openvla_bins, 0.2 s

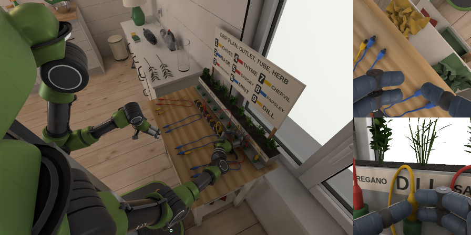R 333 84 923, 79 -53 31, 59 51 -63, 3, tips 0 -9 127, 12 11 131, -12 11 131. L -115 99 930, 56 55 62, -72 -4 69, 18, tips 0 18 129, 12 -17 131, -12 -17 131. Base. Camera 1608, -9 -64 -77

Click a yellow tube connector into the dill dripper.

125 130 126 128 128 128 24 128 114 135 128 140 133 128 140 133 128 128 128 128 128 128 38 128 128 128 128 128 128 128 128 128 128 128 128
